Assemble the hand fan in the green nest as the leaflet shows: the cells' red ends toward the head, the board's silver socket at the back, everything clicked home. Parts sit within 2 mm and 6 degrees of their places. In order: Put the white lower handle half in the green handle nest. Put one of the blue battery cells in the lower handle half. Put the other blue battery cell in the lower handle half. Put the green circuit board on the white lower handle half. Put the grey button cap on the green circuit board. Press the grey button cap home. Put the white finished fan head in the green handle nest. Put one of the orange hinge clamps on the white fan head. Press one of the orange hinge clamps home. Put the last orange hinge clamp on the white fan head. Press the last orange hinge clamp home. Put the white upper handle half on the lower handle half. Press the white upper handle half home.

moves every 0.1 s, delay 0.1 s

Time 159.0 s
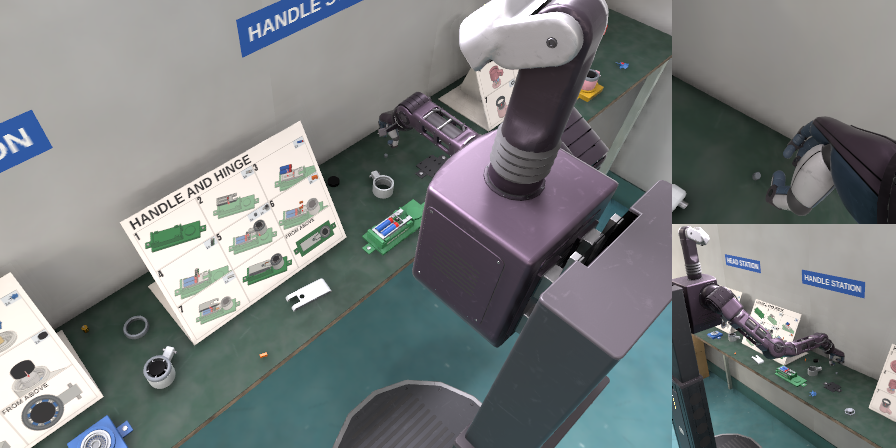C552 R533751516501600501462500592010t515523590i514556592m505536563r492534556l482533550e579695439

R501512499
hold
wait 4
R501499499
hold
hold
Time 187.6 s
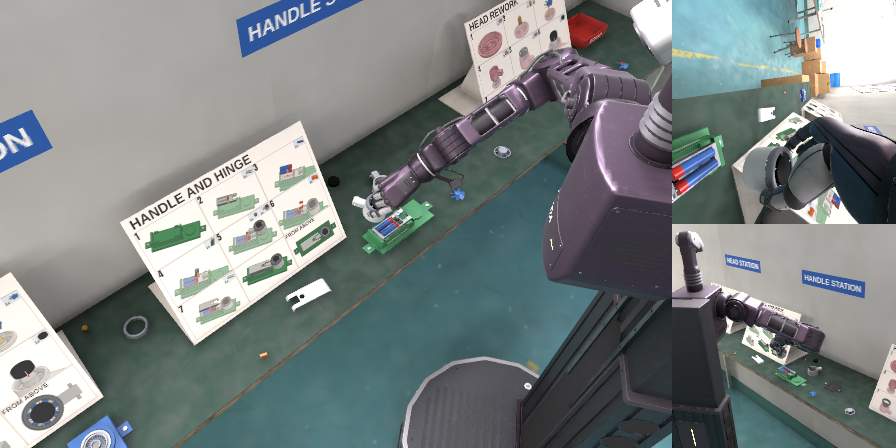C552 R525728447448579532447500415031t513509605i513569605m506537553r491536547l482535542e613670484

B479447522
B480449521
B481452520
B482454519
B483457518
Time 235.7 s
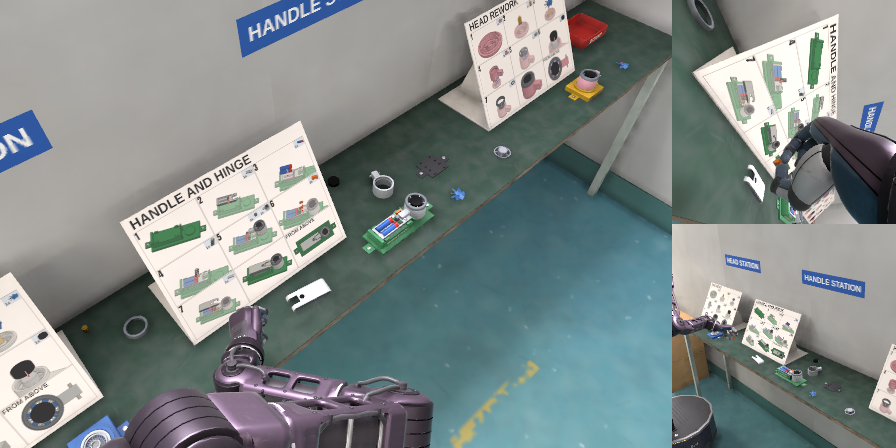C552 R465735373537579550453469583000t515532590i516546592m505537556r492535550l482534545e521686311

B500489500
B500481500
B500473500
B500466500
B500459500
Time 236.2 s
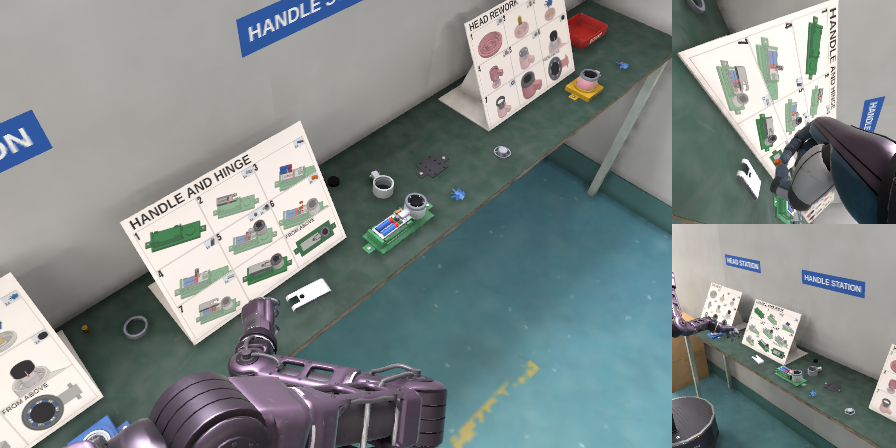C552 R473735380537579550453469583000t515532590i516546592m505537556r492535550l482534545e529686318

B500453500
B501448501
B501443501
B500440500
B500438500
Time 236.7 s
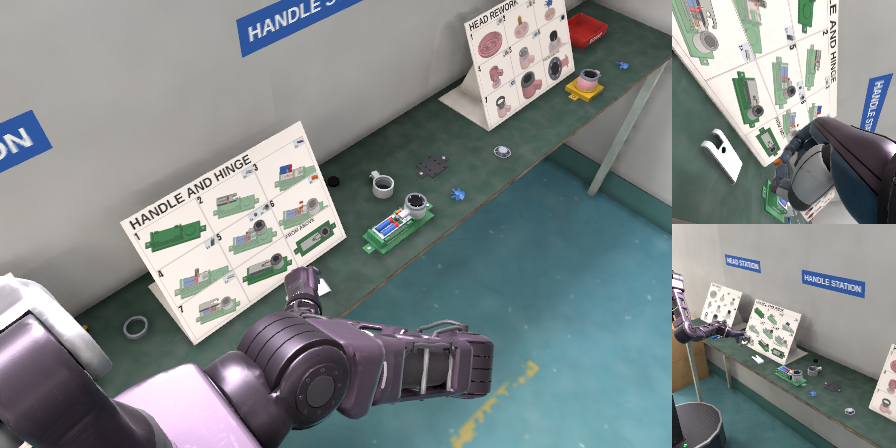C552 R493735399536579550453469583000t515532590i516546592m505537556r492535550l482534545e549686336

B500436500
B500437500
B500437500
B501438501
B501441501
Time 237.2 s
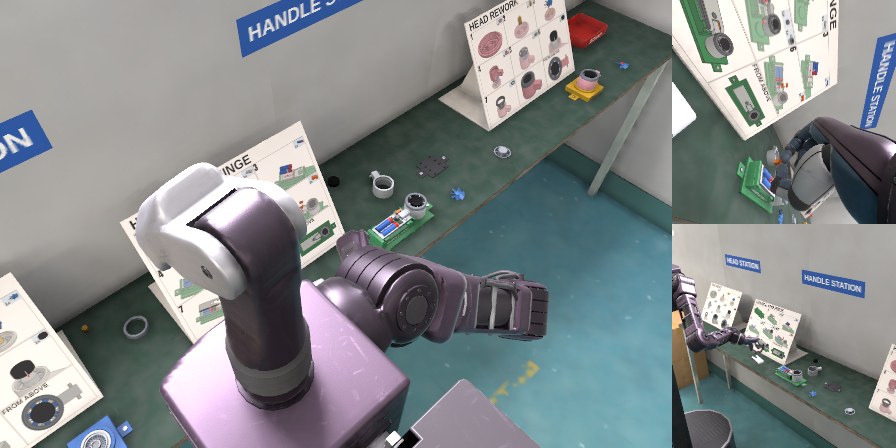C552 R517735421536579550453469583000t515532590i516546592m505537556r492535550l482534545e573686358

B500445500
B500451500
B500457500
B500463500
B500470500
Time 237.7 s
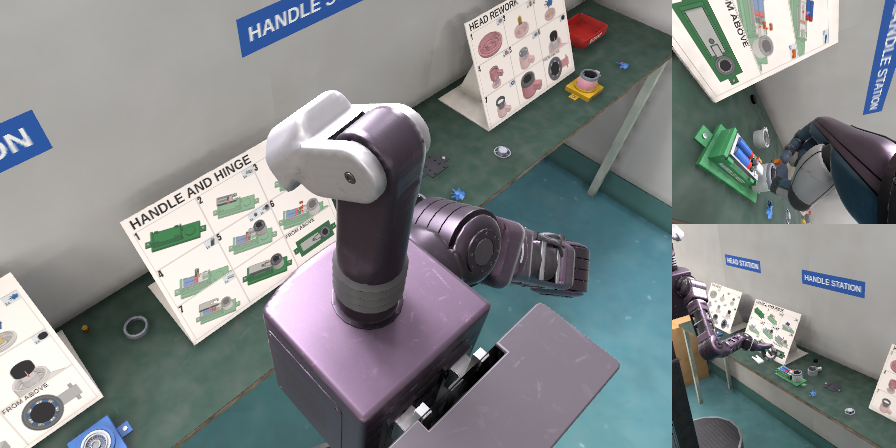C552 R535735438536579550453469583000t515532590i516546592m505537556r492535550l482534545e592686375

B500478500
B500486500
B500493500
hold
hold
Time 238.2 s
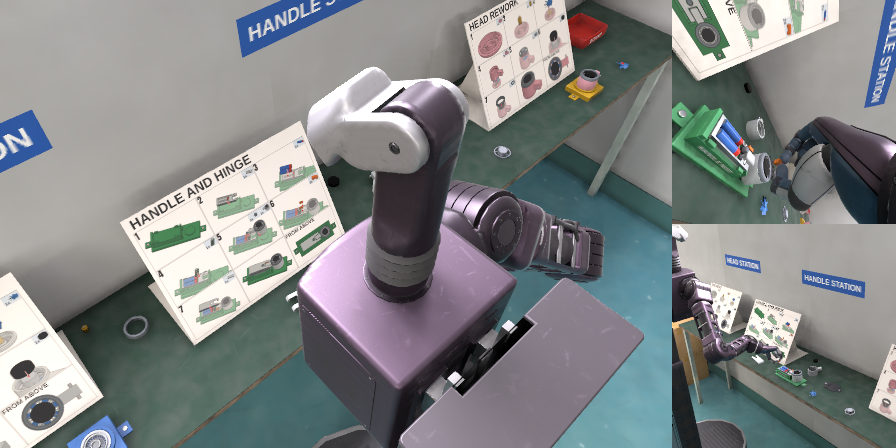C552 R540735442536579550453469583000t515532590i516546592m505537556r492535550l482534545e597686380

hold
hold
R500501503498499501500
R500502505495497502500
R501503509491494504500
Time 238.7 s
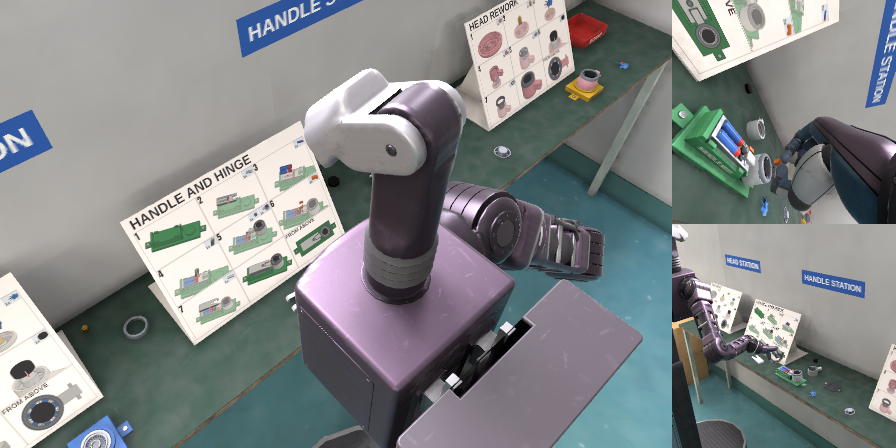C552 R540736443535580548452471583000t515532590i516546592m505537556r492535550l482534545e597684381

R502504513487492505500
R503504516485491506500
R503505517483491506500
R502505517482490506500
R502506517482490505500
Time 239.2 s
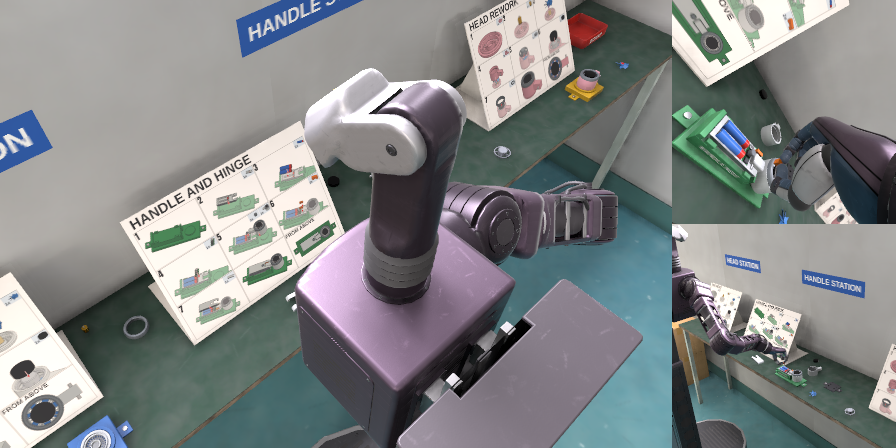C552 R541739449521593531442487580000t515532590i516546592m505537556r492535550l482534545e601670393

R501509515484491505500
R501513512486492504500
R501515508490494503500
R501515504493496502500
R500511500
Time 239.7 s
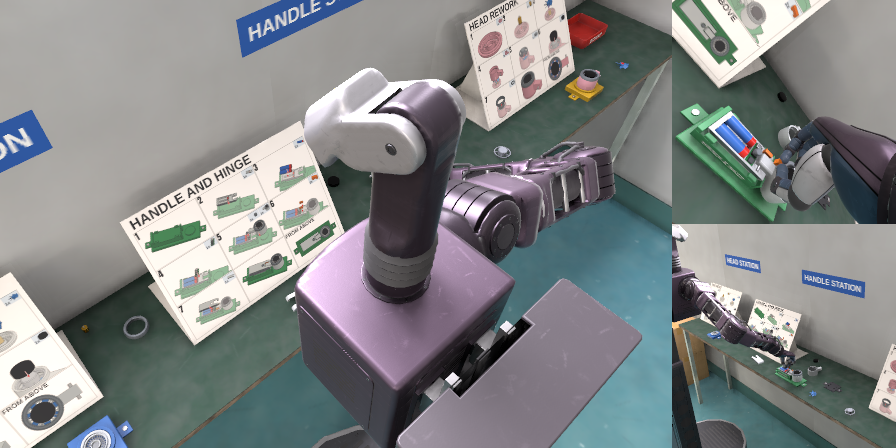C552 R542745454513598513433499574000t515532590i516546592m505537556r492535550l482534545e598663402

hold
hold
hold
R499501499500502499500
R499502499501503497500
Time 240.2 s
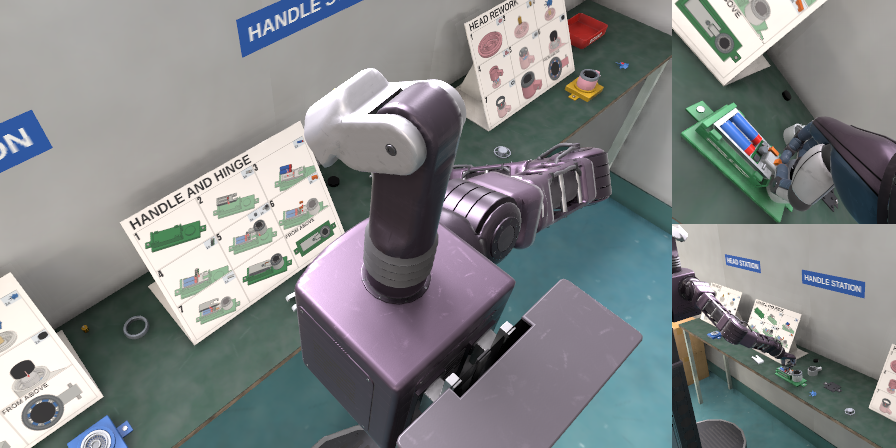C552 R542747454513598512433500574000t515532590i516546592m505537556r492535550l482534545e598664402

R498503499502505496500
R498503499502506496500
R498506499502505497500
R498507499
R499506499
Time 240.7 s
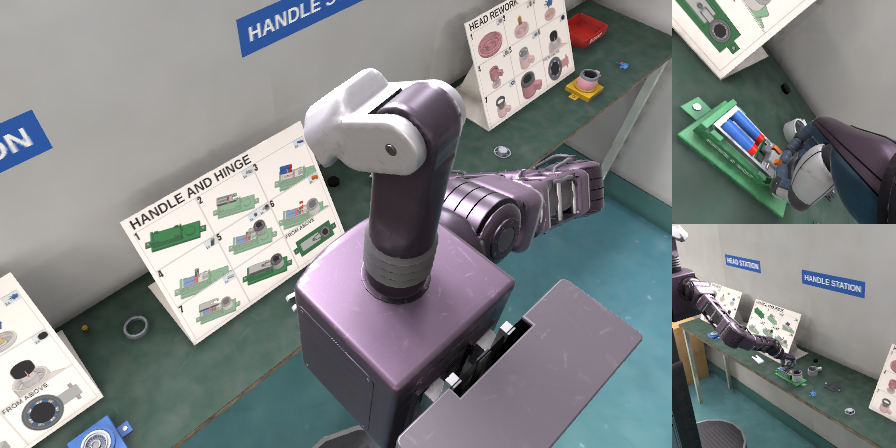C552 R542749454519597513439501579000t515532590i516546592m505537556r492535550l482534545e596670400

hold
hold
hold
R499503500
R499505500500499499500
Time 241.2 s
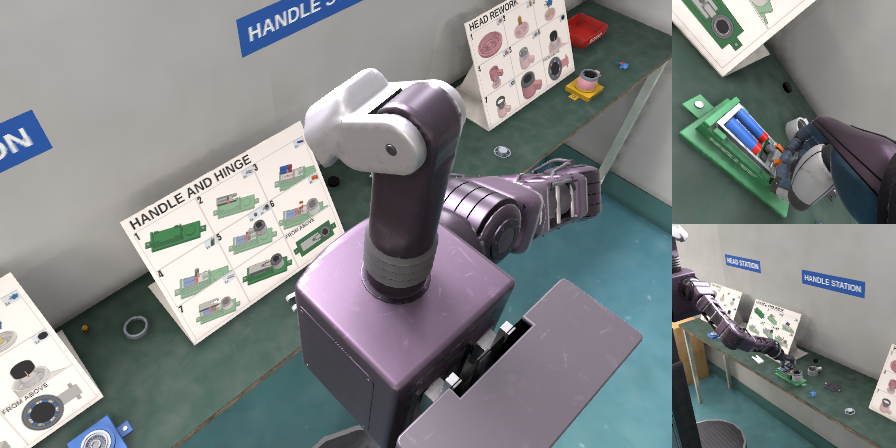C552 R542750454519597513439501579000t515532590i516546592m505537556r492535550l482534545e596671399

hold
hold
hold
Rt500502500i500497498
Rt500501500i500499499
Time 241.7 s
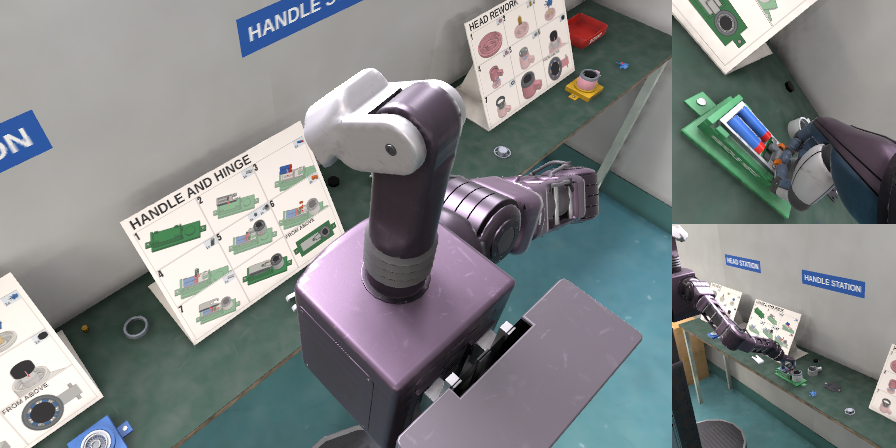C552 R542751454519597514438501579000t515531590i516546592m505537556r492535550l482534545e595671399

Rt500499500i500501500
Rt500497500i500503500
Rt500495500i500505500
hold
Rt500498500i499504500m500500503r500500502l500500501
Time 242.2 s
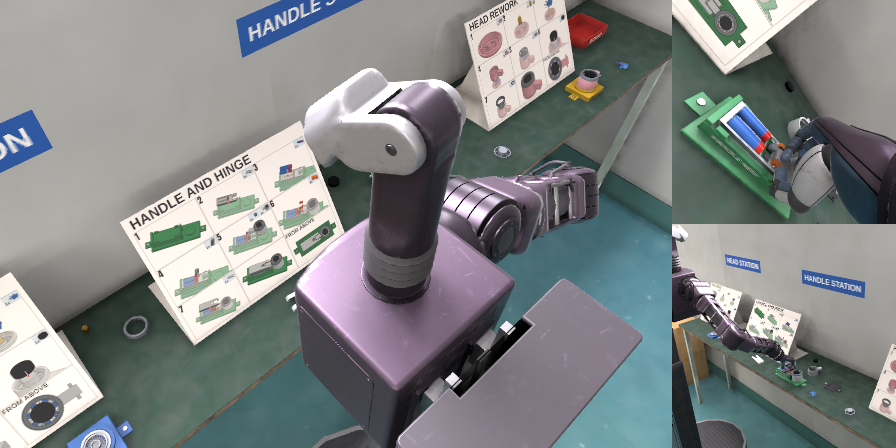C552 R542751454519597514438501579004t514527591i516550592m505537556r492535550l482534545e595671399

Rm500500504r500500503
R500500499m500500505
R502497497m500500502r499500502l500500501
R504495495501500499500m500500502r500500502l501498503
R506495493r500500502
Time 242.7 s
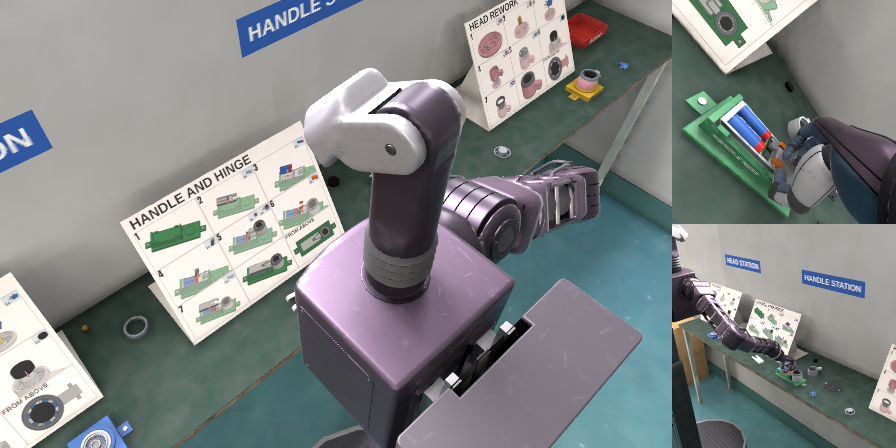C552 R542750453520597514438501579005t514527591i515553592m505536561r492535553l482534547e596670399

R506497493502499499500l500499503
R504499495r500499501
hold
hold
hold
hold
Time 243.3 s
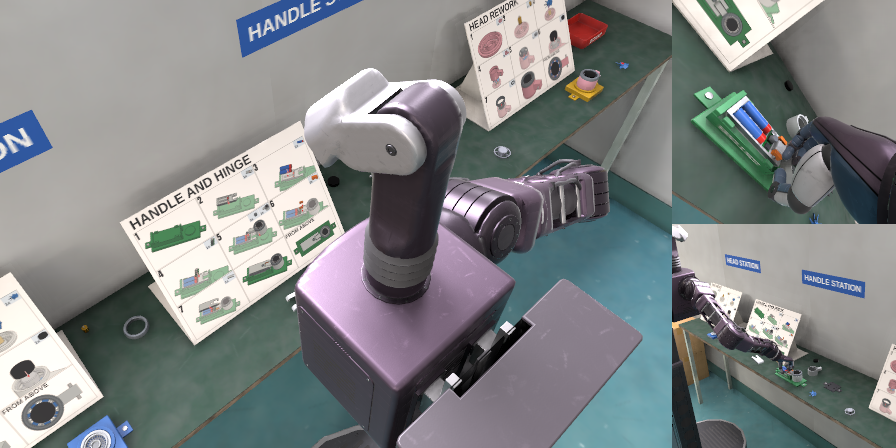C552 R544750452520597516437500578005t514527591i515553592m505536562r492534555l482533550e598669398

R499503499
R500507499
R500511498501501500500
R501511499
R502513497
R503515497
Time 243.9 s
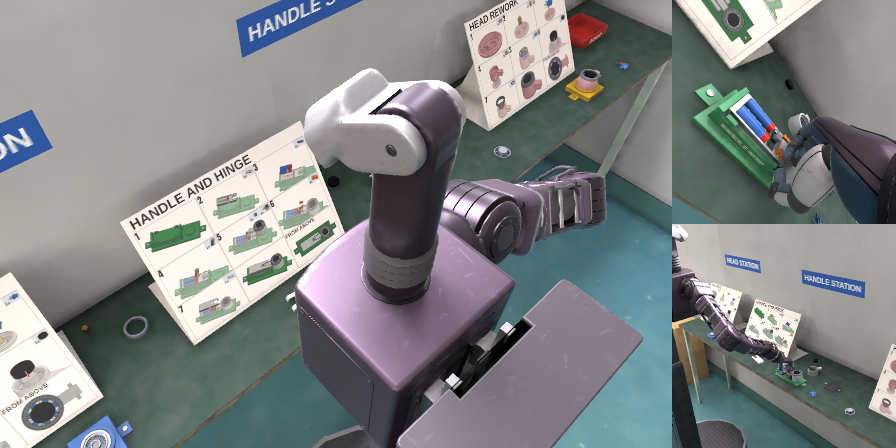C552 R544752452520596517438499579005t514527591i515552590m505536562r492534555l482533550e597672396

hold
Ri499501505
R502513496i499502506
R502512496i499502507
R501506496
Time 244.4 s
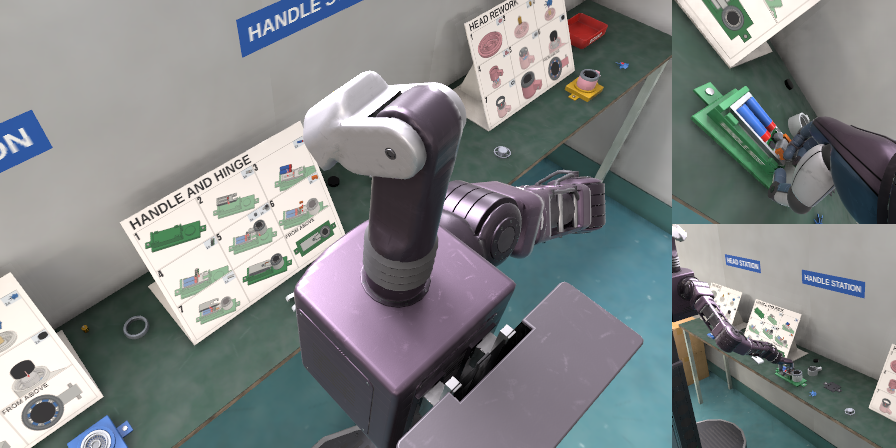C552 R544752452519597518438497578004t514527591i515551588m505536562r492534555l482533550e597673396

R500499497i498503508
R500489498i499503507
R500480499i499504505
R499476500e505474512
R498480499i500499497e503478511
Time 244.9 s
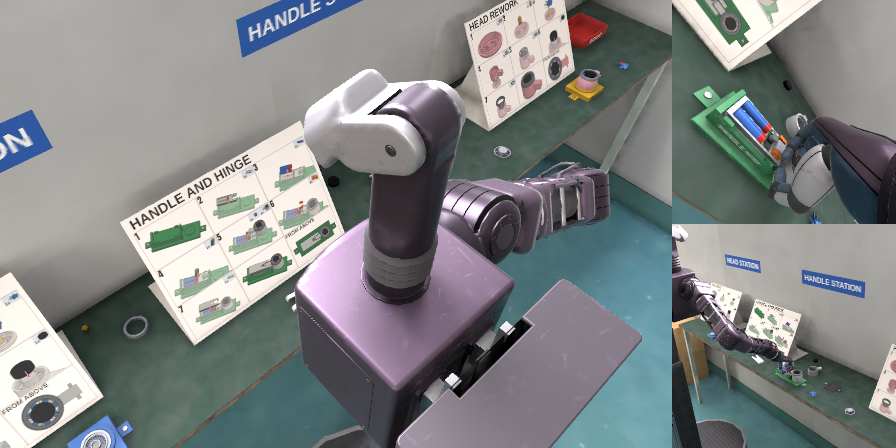C552 R545747452520597517438499579006t514527591i514555596m505536562r492534555l482533550e599666399

R498489499i501498496e501487507
Ri501498496e501496501
hold
hold
hold
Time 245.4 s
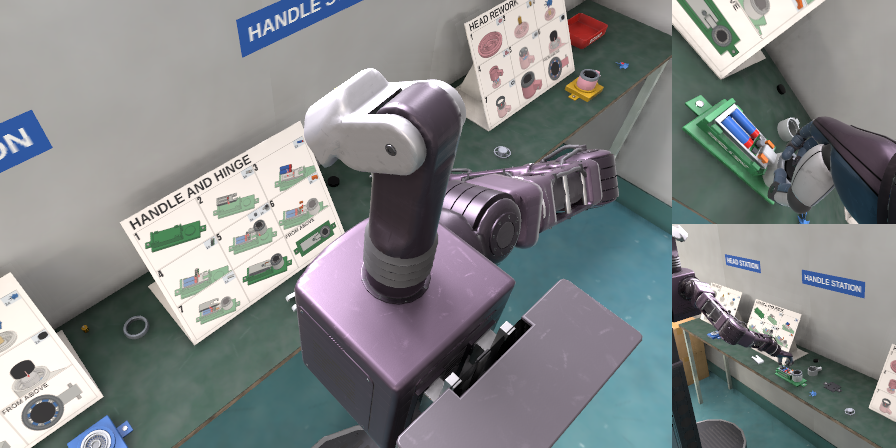C552 R544743452520597516438500579005t514527591i515553592m505536562r492534555l482533550e599663400

R499499499t500499501i499501502
Rt500494506i498508509
Rt500480513i498522513
Rt499470512i498530509
Rt501472507i500526503
Rt498482500i500515499
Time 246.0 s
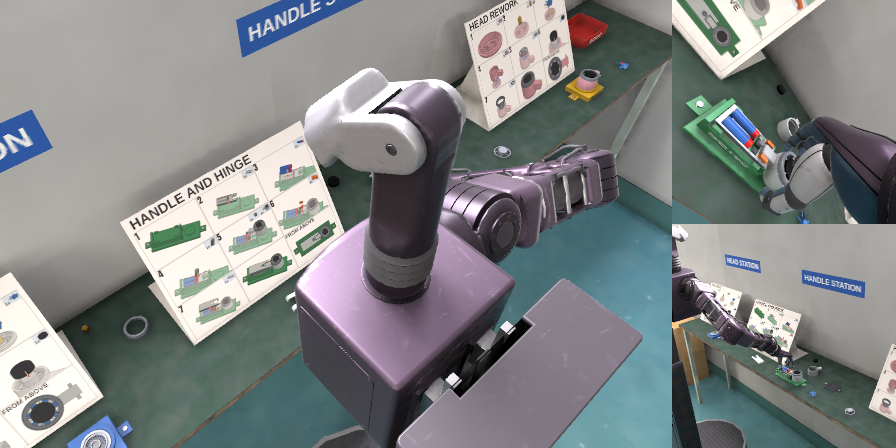C552 R544743451520597516438500579048t514499605i512583605m505536562r492534555l482533550e599663400

Rt499491498
hold
hold
R499494499499500502500t499514501i500489501
R497489497498500506500t499517501i500488501
